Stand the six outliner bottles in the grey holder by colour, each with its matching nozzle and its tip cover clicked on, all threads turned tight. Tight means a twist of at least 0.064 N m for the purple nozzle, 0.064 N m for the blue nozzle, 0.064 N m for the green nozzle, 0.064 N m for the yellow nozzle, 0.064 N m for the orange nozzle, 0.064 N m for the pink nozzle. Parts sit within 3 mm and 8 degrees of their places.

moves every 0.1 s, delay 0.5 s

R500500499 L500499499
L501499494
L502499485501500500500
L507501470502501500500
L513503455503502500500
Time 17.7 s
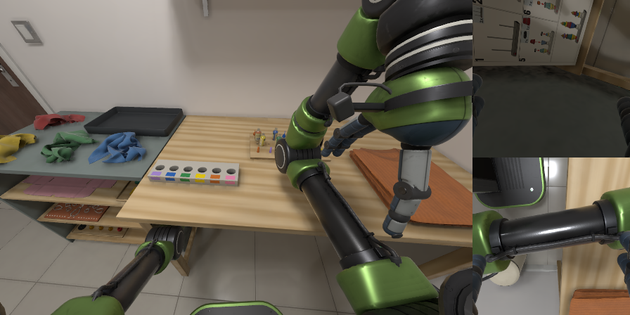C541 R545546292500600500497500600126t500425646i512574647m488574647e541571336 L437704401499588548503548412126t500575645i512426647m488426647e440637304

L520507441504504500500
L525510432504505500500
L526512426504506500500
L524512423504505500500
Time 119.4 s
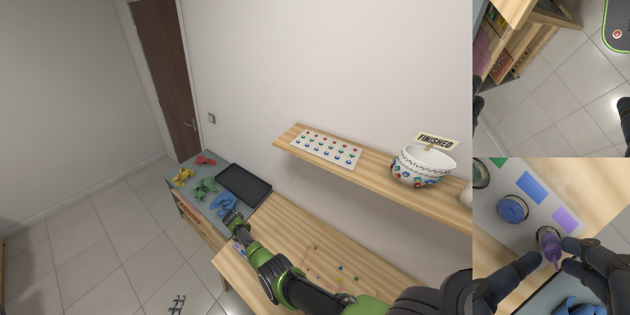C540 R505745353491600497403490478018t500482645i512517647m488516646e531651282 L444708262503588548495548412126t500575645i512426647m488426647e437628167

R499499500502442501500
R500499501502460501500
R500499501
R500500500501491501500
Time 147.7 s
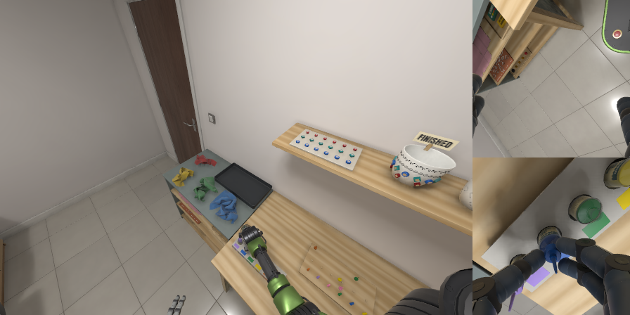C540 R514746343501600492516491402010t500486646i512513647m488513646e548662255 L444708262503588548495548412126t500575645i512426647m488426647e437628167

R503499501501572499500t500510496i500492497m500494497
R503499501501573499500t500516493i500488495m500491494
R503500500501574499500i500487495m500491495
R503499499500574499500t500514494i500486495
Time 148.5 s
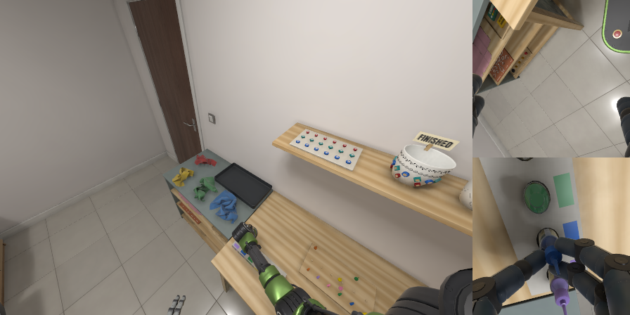C540 R515747343492600495418490444002t500488644i512512646m488503644e543660263 L444708262503588548495548412126t500575645i512426647m488426647e437628167

R501499497499573500500
R500500496499573500500
R500500497499574500500
R499500497499574501500
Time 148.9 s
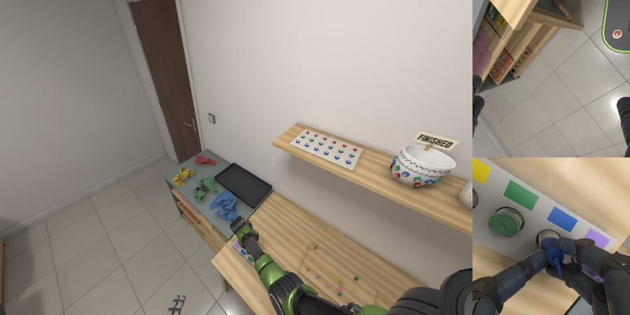C540 R515747343491600503403491520000t500490644i512513647m488501644e539657272 L444708262503588548495548412126t500575645i512426647m488426647e437628167

R499499497499574501500
R498500498499573501500
R498500498499573501500
R498500499499574501500i500483492m500499499
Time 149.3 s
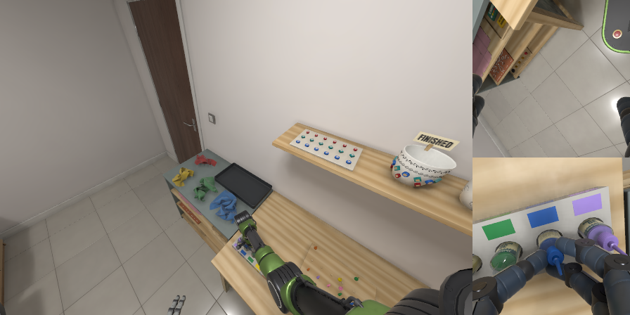C540 R515747342495600509447490584000t500490644i512513647m488501644e538654279 L444708262503588548495548412126t500575645i512426647m488426647e437628167

R498500499500574501500
R498500499500574501500
R498500500501573501500i500484494
R498499501501568502500
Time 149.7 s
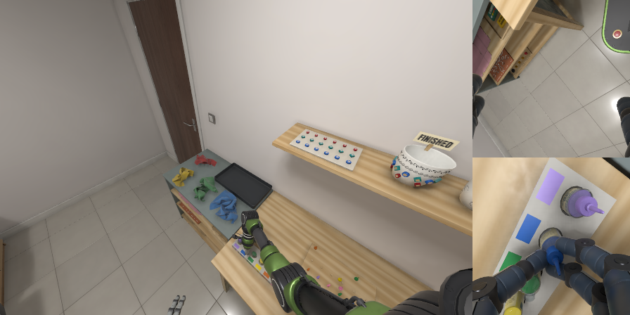C540 R515747342503600509523490597000t500489644i512513647m488501644e541655279 L444708262503588548495548412126t500575645i512426647m488426647e437628167

R498499501501559502500
R499499500501540502500
R499500499501522501500
hold
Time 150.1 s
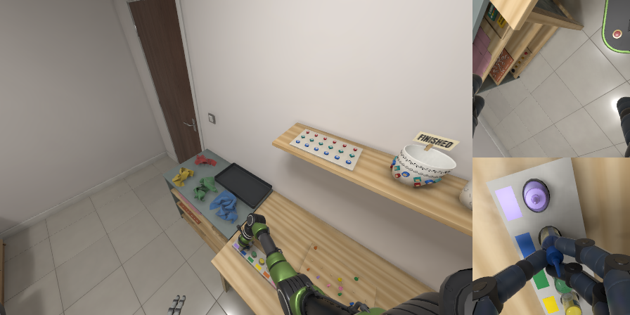C540 R514747342509600504585490551000t500489644i512512646m488501644e545658272 L444708262503588548495548412126t500575645i512426647m488426647e437628167

hold
hold
hold
R500499499t500508497i500488495m500498500
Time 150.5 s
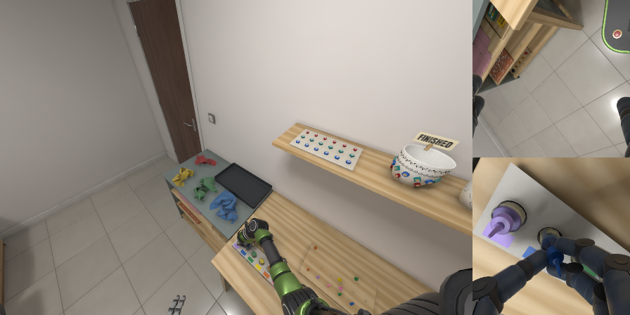C540 R514747342509600499599491493000t500490644i512512647m488502644e547660263 L444708262503588548495548412126t500575645i512426647m488426647e437628167

Rt500503499i500496499m500499500
R500498499t500499500i500501500m500501500
Rt500498500i500502500m500502500
R501497499t500497500i500503500m500504500
R501498499501498500500t500496500i500503500m500505500
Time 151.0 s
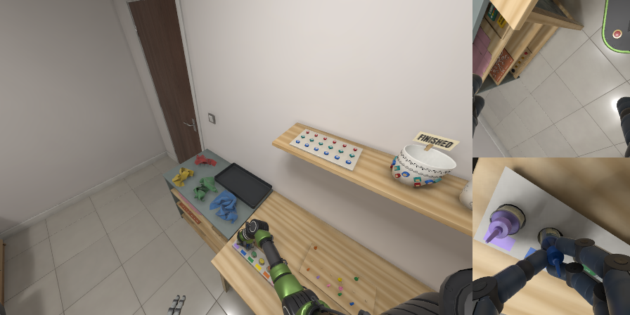C540 R514747342509600499599491490000t500490644i512512647m488502644e547660263 L444708262503588548495548412126t500575645i512426647m488426647e437628167

R501500500500483501500t500487501i500511499m500519501
R501504501499467502500i500511499m500520501
R501506502499453502500i500507499m500516501
R501509501499449503500i500502500
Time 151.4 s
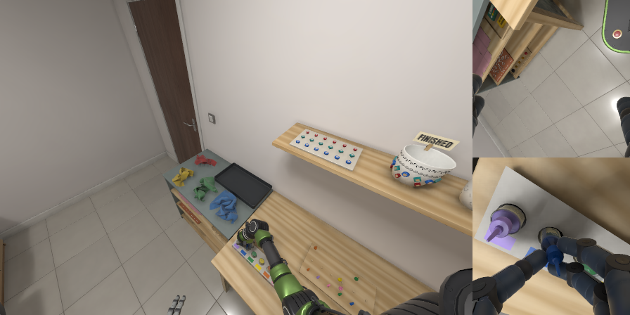C540 R514747342509600499599491490004t500488644i512515647m488503645e548660263 L444708262503588548495548412126t500575645i512426647m488426647e437628167

R501510500499459503500
R500512499499475503500t500499500
R500509499
R500505499500496501500
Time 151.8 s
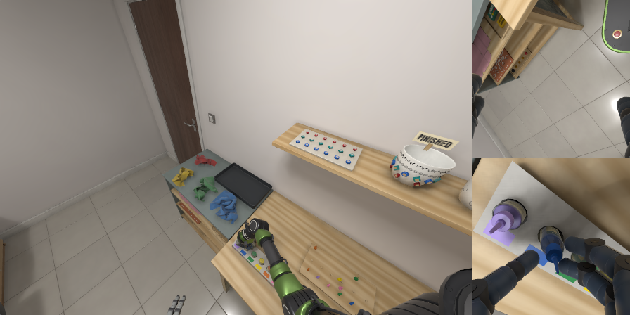C540 R514747342508600500599492510030t500476645i512525647m488520646e547659267 L444708262503588548495548412126t500575645i512426647m488426647e437628168

hold
R501500499
hold
hold
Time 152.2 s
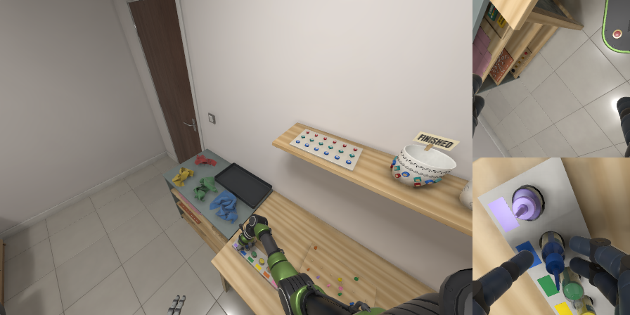C540 R514750342505600502587495548035t500474646i512526647m488525646e545657273 L444708261503588548495548412126t500575645i512426647m488426647e437628167

R500500499t500505500i500495500m500496501
R500501499
Rt500505500i500495500m500496500
R500501500500499500500t500505500i500495500m500494500
R501501499500495500500t500505500i500495500m500494500
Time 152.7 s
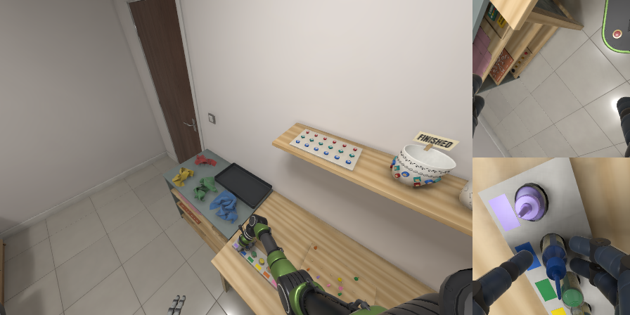C540 R514751342504600502586495551035t500473646i512526647m488525646e545657275 L444708262503588548495548412126t500575645i512426647m488426647e437628167

R501501499500490500500t500505500i500495500m500495500
R501501498500485500500t500505500i500499500m500494500
R501501499500481500500t500502499i500497499m500497499
R501501499500479500500t500508497i500492498m500494498
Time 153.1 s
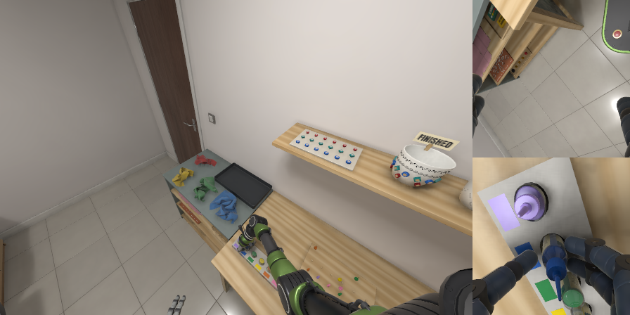C540 R514752342504600502586495551024t500479646i512520647m488521647e545657275 L444708262503588548495548412126t500575645i512426647m488426647e437628167

R501501499500478500500t500513494i500487495m500490495
R500500499500480500500t500510496i500490497m500492497
R500500499500483500500
R500500499499488500500
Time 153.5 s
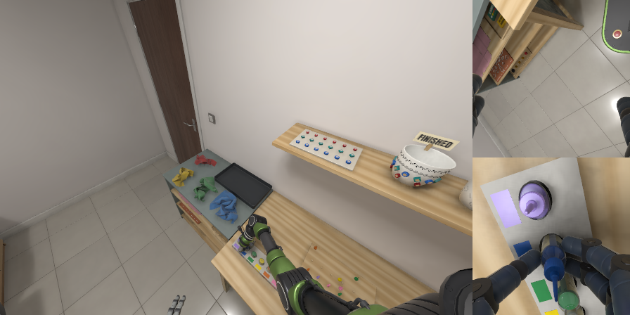C540 R514752342504600503580495560018t500483646i512519647m488517647e545656276 L444708262503588548495548412126t500575645i512426647m488426647e437628167

Rt500510496i500490496m500492497
Rt500511496i500489496m500490497
R500500499500499500500t500513494i500488495m500489496
Ri500487496
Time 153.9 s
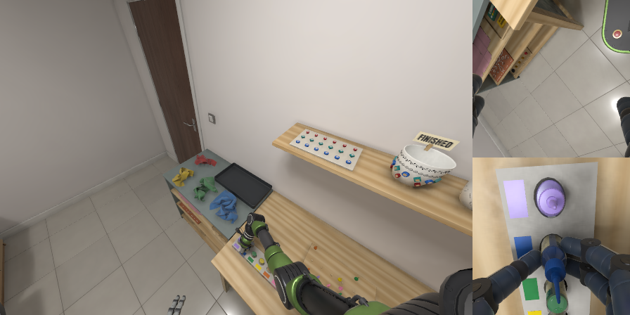C540 R514752342503600504564495577016t500484645i512518647m488516646e543654280 L444708262503588548495548412126t500575645i512426647m488426647e437628167

Rt500513495
Rt500510496i500490497m500491497
R500499499t500503499i500497499m500497499
R500498499t500499500i500501500m500501500
